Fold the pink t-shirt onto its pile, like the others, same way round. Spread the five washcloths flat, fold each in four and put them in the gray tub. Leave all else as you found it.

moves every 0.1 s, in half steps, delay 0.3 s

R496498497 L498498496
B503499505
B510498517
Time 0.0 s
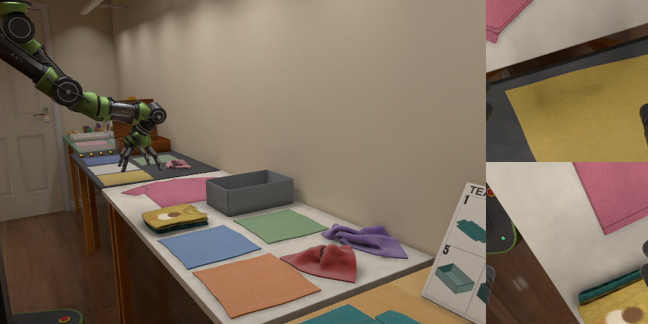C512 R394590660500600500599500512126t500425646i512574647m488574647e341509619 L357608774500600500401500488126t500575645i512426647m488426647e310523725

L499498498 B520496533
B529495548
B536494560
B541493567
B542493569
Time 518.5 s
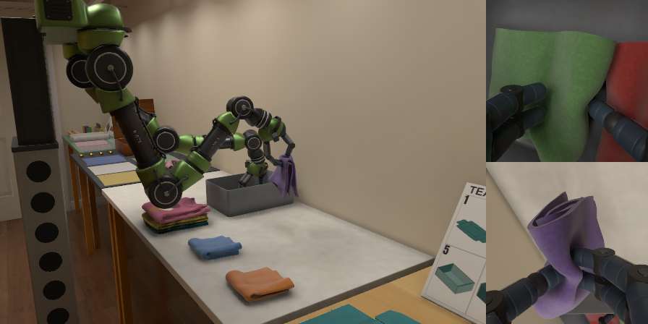C512 R531569580533593518407535491003t500491641i512511644m488512645e436581545 L505622661468594491583532547036t500528645i512474646m488474646e423557643

L520488512507500487500t500501500i500499500m500499500
L508474507505500488500m500499500
L495460503505500488500m500499500
L485448501507500487500i500499500
L481444499507500487500t500501500i500499500m500499500
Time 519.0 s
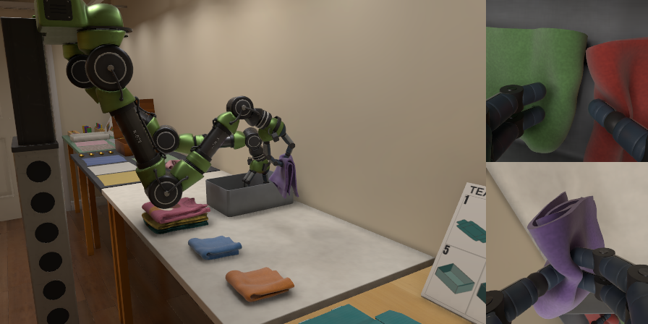C512 R532569580533593518407535491003t500491641i512511644m488512645e436581545 L510619663477597496585522548038t500528645i512473646m488473646e423558643

L481444499508500489500i500499500m500499500
L482444501506500490500t500501500i500499500m500499500
L484444500506500490500i500499500m500499500
L480444502505500488500
L474440507505498488500
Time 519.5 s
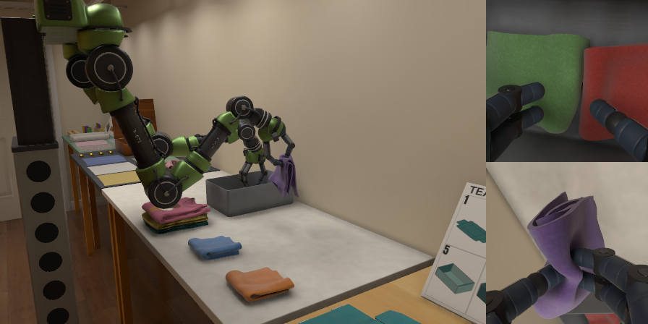C512 R531569580533593518407535491003t500491641i512511644m488512645e436581545 L508608663486599501587512549040t500529645i512472647m488472646e416564641

L464438517502496487500
L458434523501496486500
L454434525501494486500
L456434524501494486500
L456434524501494486500
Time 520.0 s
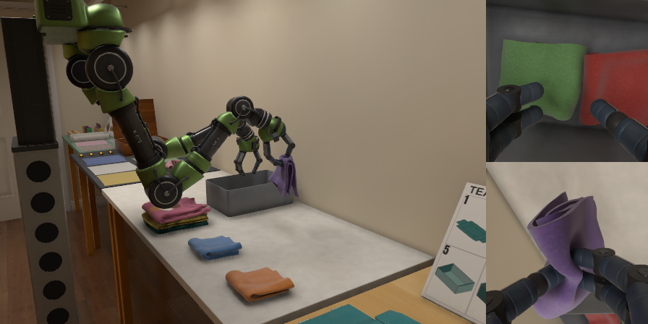C512 R531569580533593518407535491003t500491641i512511644m488512645e436581545 L502595666496600503586502550041t500530645i512471647m488471647e410569641

L456434524500494484500
L457438521501496486500
L469456515501496490500
hold
L495492503
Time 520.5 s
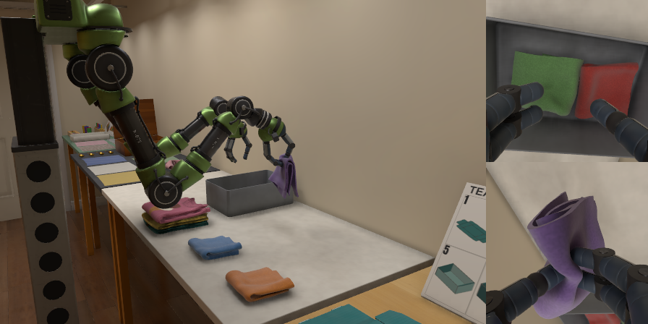C512 R531569580533593518407535491003t500491641i512511644m488512645e436581545 L494581671507600504584491554041t500530645i512471647m488471647e403573643

hold
hold
L497498499
hold
hold
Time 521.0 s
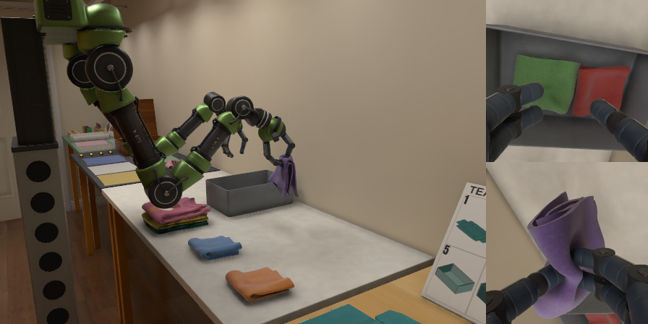C512 R531569580533593518407535491003t500491641i512511644m488512645e436581545 L492578672509599505583490555041t500530645i512471647m488471647e403573643

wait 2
L510524493503502496500
L521548484505504493500i500501500m500501500
L528566476507506492500
L530570475509506491500
L530570475509506491500t500499500
L530572475509506491500t500500501
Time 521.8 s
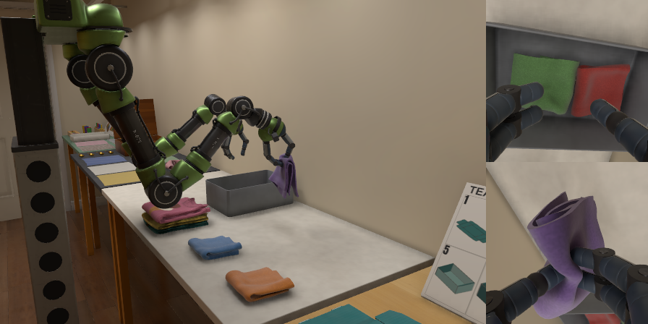C512 R531569580533593518407535491003t500491641i512511644m488512645e436581545 L494583670511599507584487553041t500530645i512472647m488472647e400575641

L530572477509504491500t500496499i500503499m500503499
L530572477509504491500t500500501i500501500m500501500
L530572477508504489500t500499500
L528570476508506489500
L518562483
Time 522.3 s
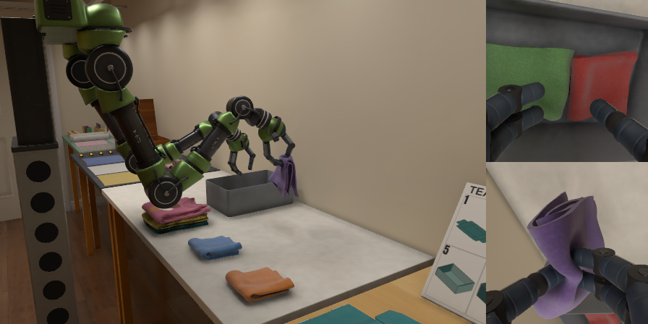C512 R531569580533593518407535491003t500491641i512511644m488512645e436581545 L501598665517598512585479549037t500528645i512473646m488473646e396577638

L509554491
L501548497
L497546499
L497544499
L498542501
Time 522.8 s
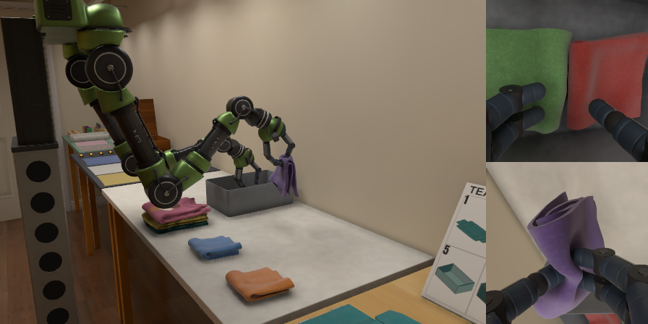C512 R531569580533593518407535491003t500491641i512511644m488512645e436581545 L506612662523596516585473546038t500528646i512473646m488473646e394578636

L498532501
L498520501
L497512499
L497510499
L497512499
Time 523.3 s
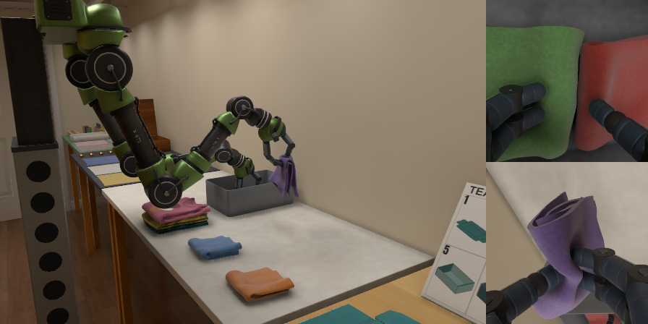C512 R531569580533593518407535491003t500491641i512511644m488512645e436581545 L506621662523596516585473545038t500528646i512473646m488473646e393579636

L497512499
L491508496
L482504492m500499501
L475504488i500498501m500498501
L473504488
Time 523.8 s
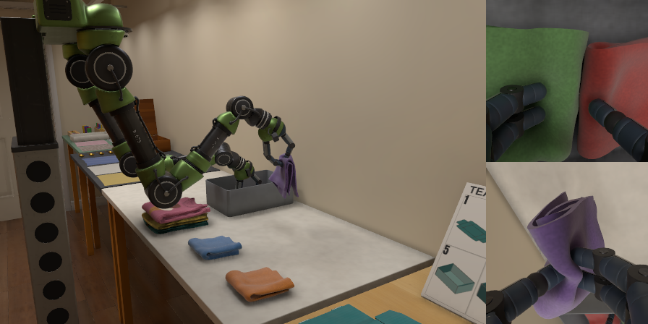C512 R531569580533593518407535491003t500491641i512511644m488512645e436581545 L506624662523596516585472545037t500528646i512474646m488474646e393579636

L471502488i500496501m500496501
L471502488m500495501
L471504488m500494501
L474504489i500496501
L482504492i500495501m500494502
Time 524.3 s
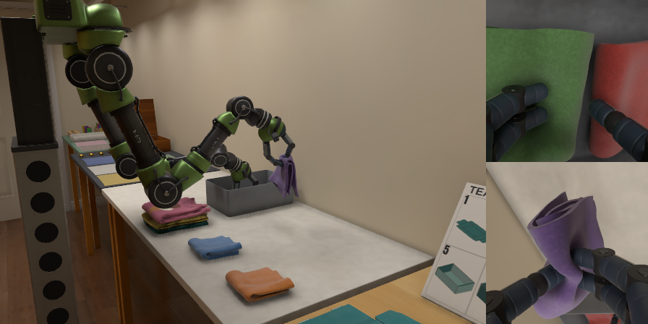C512 R531569580533593518407535491003t500491641i512511644m488512645e436581545 L502624659523596516585472545035t500528646i512475646m488476646e388581635

L488504495
Lm500494502
Li500495501
Lm500494501
hold
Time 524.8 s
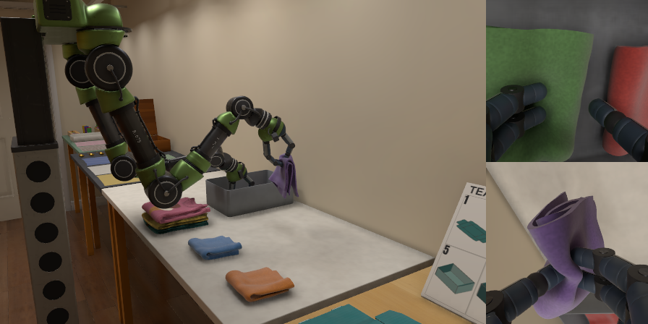C512 R531569580533593518407535491003t500491641i512511644m488512645e436581545 L498624658523596516585472545037t500528646i512474646m488474647e385582634

Lm500493501
L496504500499500503500
L497506499496500509500
L500508500490500515500
L501508502488500520500
L501510502486500521500
L501510502486500521500
L500510500486500521500i500499501m500498501
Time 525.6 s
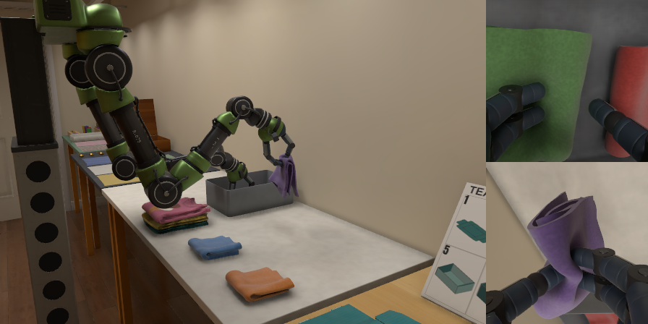C512 R531569580533593518407535491003t500491641i512511644m488512645e436581545 L499624657518598512586478546038t500528646i512473646m488473646e389580635

L500510500487500523500
L500510500487500523500
L501510502486500521500i500499501m500498501
L501510502485500522500
L501510502486500521500
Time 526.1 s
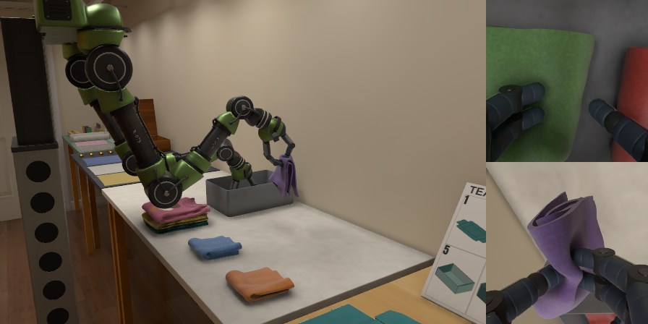C512 R531569580533593518407535491003t500491641i512511644m488512645e436581545 L499625658502600503588497547037t500528646i512473647m488473646e398576637

L500510500488500520500t500499500i500501500m500500501
L497508499492500514500t500493498i500506498m500505499
L494506497494500510500t500496500i500504500m500504500
L491506496t500492498i500507499m500506499
L492504498497500504500t500482494i500515496m500515496
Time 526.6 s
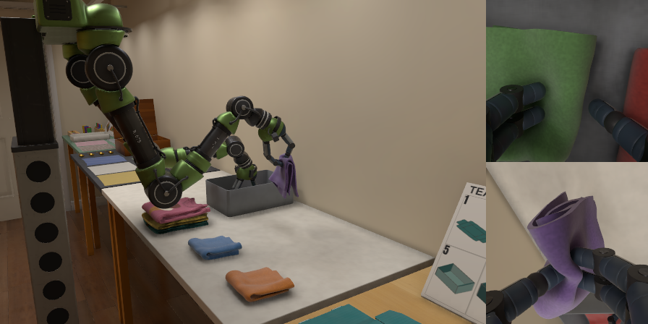C512 R531569580533593518407535491003t500491641i512511644m488512645e436581545 L500627658486599493587515547037t500528646i512474647m488474647e407571640

L492504498497500504500t500471486i500524491m500524491
L495504498497500506500t500473486i500524491m500524491
L495504498497500506500t500483491i500519493
L495502498497500506500t500483492m500517494
L492502498495500507500
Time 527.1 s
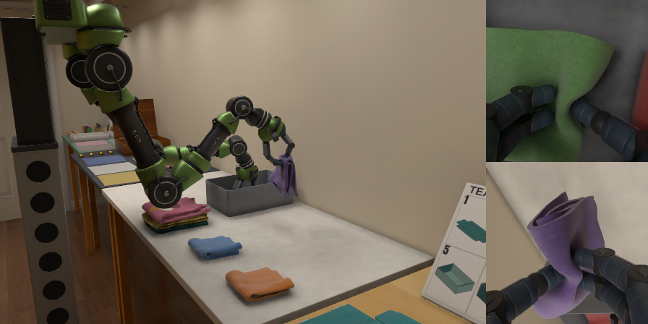C512 R531569580533593518407535491003t500491641i512511644m488512645e436581545 L498627657482598490586521546004t500509639i512487643m488487643e408570641

L492502498495500507500t500481490i500518492m500518493
L492504498t500480489i500519492m500518492
Lm500519492
hold
hold
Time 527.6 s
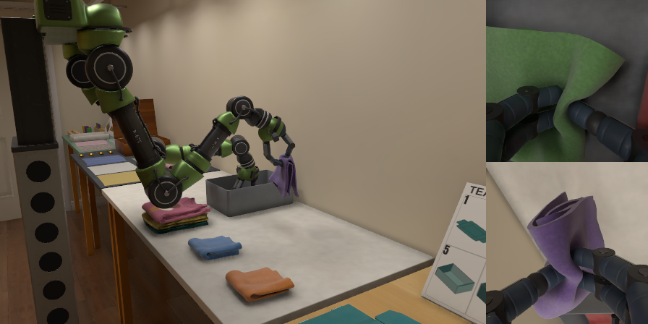C512 R531569580533593518407535491003t500491641i512511644m488512645e436581545 L498627657476596487585527545003t500509640i512488644m488488644e411568641

Li500519491
Lt500479489
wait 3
Li500520491
hold
hold
Lm500519491
hold
hold
L492488498503500501500
L486472496504498498500
L483458493505498497500
L483450493505500497500
L485448492505500497500
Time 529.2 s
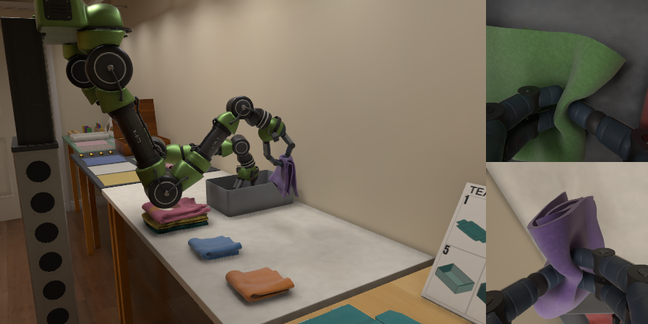C512 R532569580533593518407535491003t500491641i512511644m488512645e436581545 L497625656476596488585527546003t500509641i512489644m488488644e410569641

L485448492507500496500t500479488
L485450492507498496500
L485450492505500497500
L485448492504500498500
L485446492
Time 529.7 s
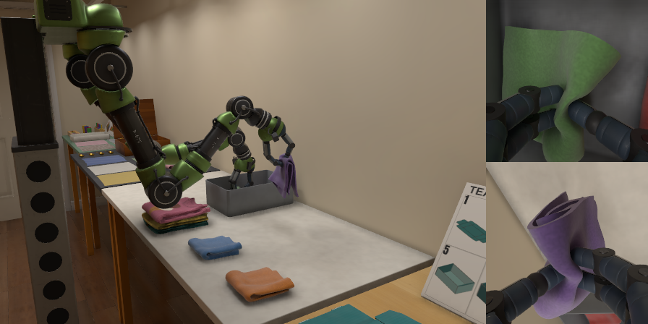C512 R531569580533593518407535491003t500491641i512511645m488512645e436581545 L494615655479597492585522547003t500509641i512489644m488489644e406572639

L485444492503500501500
L485444492504500503500
L485444492
L485444492m500519491
L483444493503502501500
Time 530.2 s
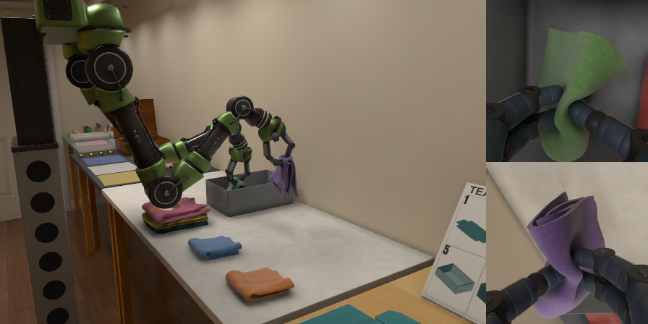C512 R531569580533593518407535491003t500491641i512511645m488512645e436581545 L491603653480598495585520548003t500509641i512489644m488489644e406572638

L485444494
L488446495503500501500
L494446497504500498500
L495448498503500496500
L497448499503500496500
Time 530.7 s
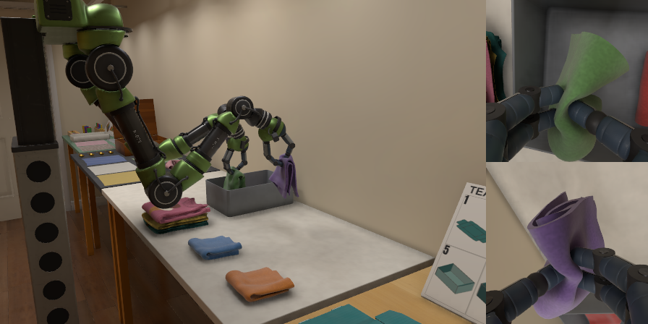C512 R531569580533593518407535491003t500491641i512511644m488512645e436581545 L488592652479598497586520548002t500509641i512489644m488489644e407571637

L496448500503500496500
L498448501503500496500
L496448500502500495500
L497450499502500495500
L497464499503500496500
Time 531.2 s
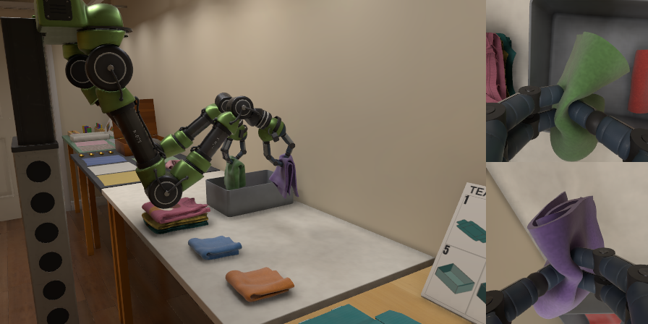C512 R531569580533593518407535491003t500491641i512511644m488512645e436581545 L488581652482598499586516548003t500509641i512489644m488489644e410569637

hold
hold
hold
hold
hold
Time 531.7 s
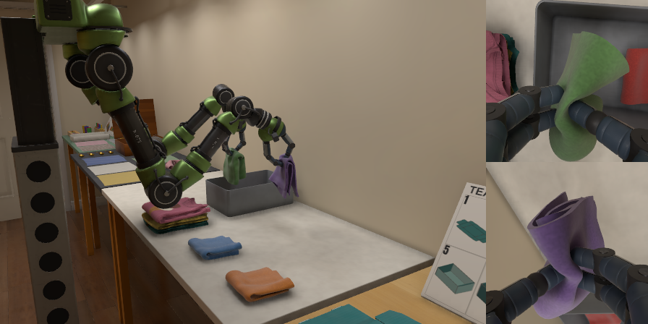C512 R531569580533593518407535491003t500491641i512511645m488512645e436581545 L488574652484599500587514548002t500509641i512489644m488489644e412568637

hold
L496500502
hold
hold
hold
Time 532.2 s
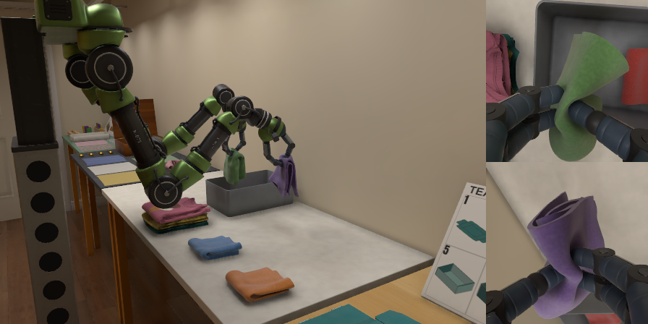C512 R531569580533593518407535491003t500491641i512511644m488512645e436581545 L488574652484599500587514548003t500509641i512489644m488489644e412568637

L514496508504500491500
L529494516508500482500
L542492523512500475500
L545492523513500474500i500520491
L546490525514500472500
L546490525514500472500
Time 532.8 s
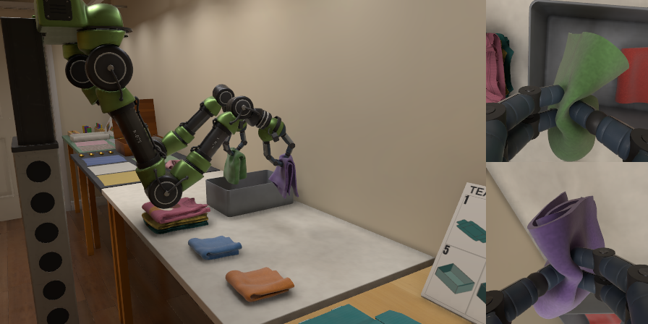C512 R531569580533593518407535491003t500491641i512511645m488512645e436581545 L491574654490599503587507548002t500509641i512489644m488489644e412568637

L546490525514500472500t500478487m500519491
L546494525513500474500t500477487
L546504525513500474500
L545514523512500475500
L545522523510500476500
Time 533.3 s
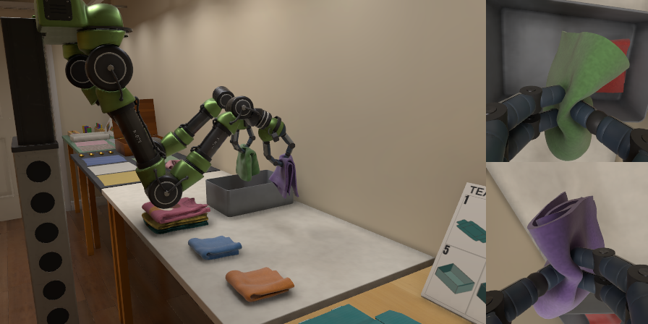C512 R531569580533593518407535491003t500491641i512511644m488512645e436581545 L502572659509599513586486548002t500510641i512490644m488490644e411569637

L543524524511500478500
L543524524511500478500i500519491
L542524523511500478500
L544524522511500478500
L542524523511500478500t500476486
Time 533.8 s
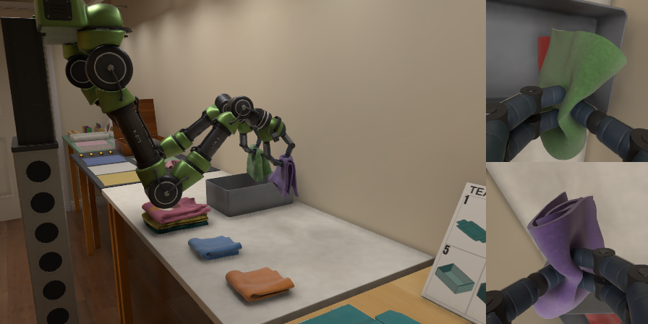C512 R531569580533593518407535491003t500491641i512511644m488512645e436581545 L513576665525595521583468546002t500510642i512490644m488490644e408570637

L536528519510500481500
L529534516509500484500
L526536513506500485500
L524536514507500487500m500518492
L524536514507500487500
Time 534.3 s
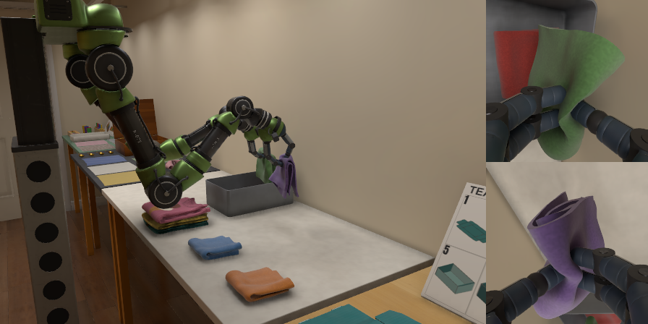C512 R531569580533593518407535491003t500491641i512511645m488512645e436581545 L523582670538588528577453543002t500510642i512491644m488490643e407571638

L524536514507502487500
L523536513507502487500i500519491
L523536513507500487500
L523536513507500487500
L523536513505500488500
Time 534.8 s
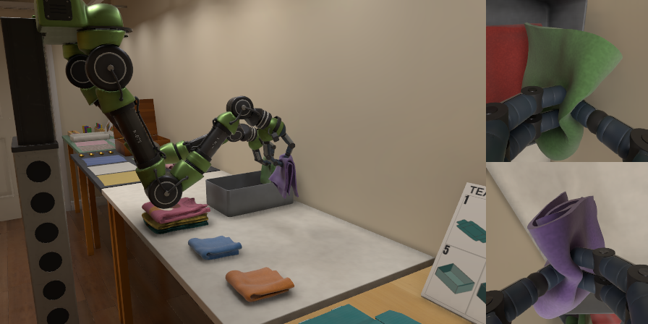C512 R531569580533593518407535491003t500491641i512511645m488512645e436581545 L529590673546583532572444541002t500510642i512491644m488491644e406572638

L516536509t500475485
L508536507502500495500
L502534504
L498534501
L489530497500500500500
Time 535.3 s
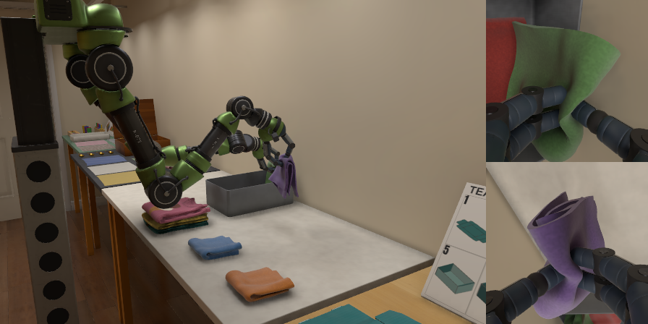C512 R531569580533593518407535491003t500491641i512511645m488512645e436581545 L534598675552578535568438538002t500511642i512491644m488491643e407571638

L482526492499500503500
L475522488497500504500
L473520488496500505500
L472520486496500505500
L470522487498500505500
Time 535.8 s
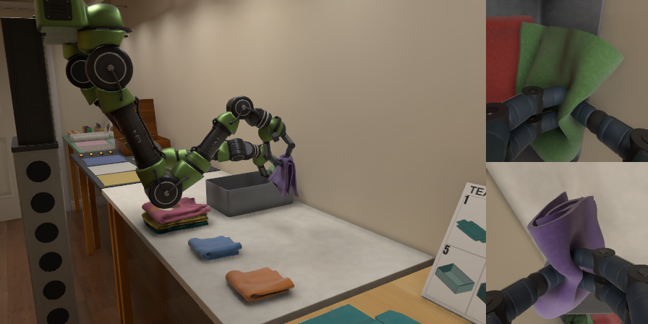C512 R531569580533593518407535491003t500491641i512511645m488512645e436581545 L533605675552578535568438538002t500511642i512491644m488491643e405572638

L473520488498500505500
L473520488498500505500
L472520486496500505500
L469520485496500505500m500518491
L469520485
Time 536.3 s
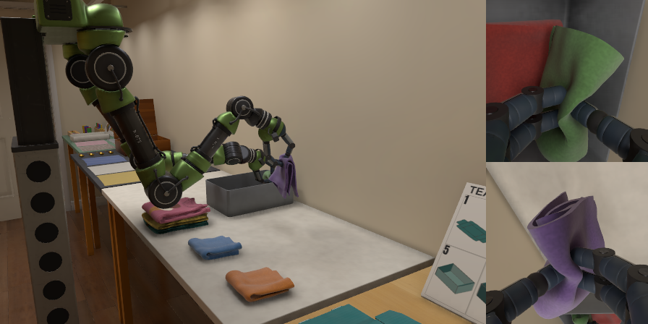C512 R531569580533593518407535491003t500491641i512511645m488512645e436581545 L527610672549581533571441540002t500511642i512491644m488491644e401575637

L467520486498500505500
L469520485498500505500
L469520485497500506500
L469520485
L470518487497498504500
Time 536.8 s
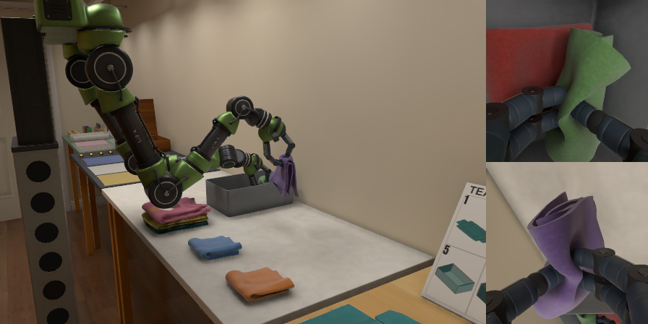C512 R531569580533593518407535491003t500491641i512511645m488512645e436581545 L521615669546583531573445541002t500510642i512491644m488491644e396577636

L477512492
L488506495499500503500
hold
hold
L498498501
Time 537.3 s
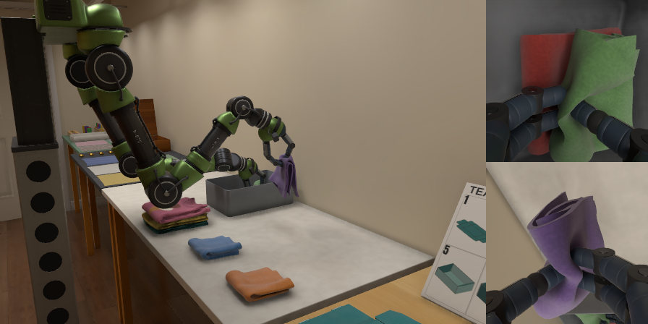C512 R531569580533593518407535491003t500491641i512511645m488512645e436581545 L515619666543585530574448542002t500510642i512491644m488491644e392579635

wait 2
L494500497
L488502495t500475486m500518492
L485506494t500482491i500513495m500513495
L485506494t500497499i500501500m500501500
L488502495t500507502i500492502m500493502
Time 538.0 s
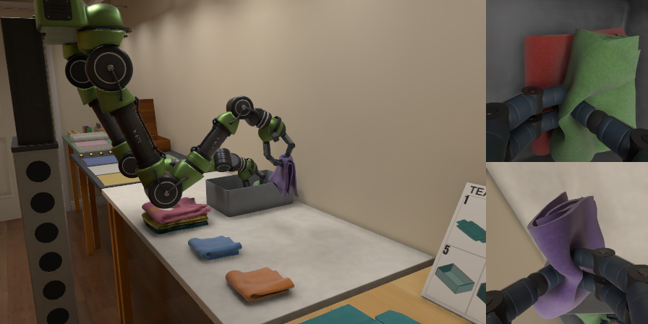C512 R531569580533593518407535491003t500491641i512511645m488512645e436581545 L515619666542586530575448542002t500510642i512491644m488491644e391579635

L491500496499500503500t500510503i500490502m500490502
L495498498497500504500t500512503i500488502m500488502
L495498498497500504500i500492501
L496496500497500504500t500506500i500494500
L495496498497500504500m500497500
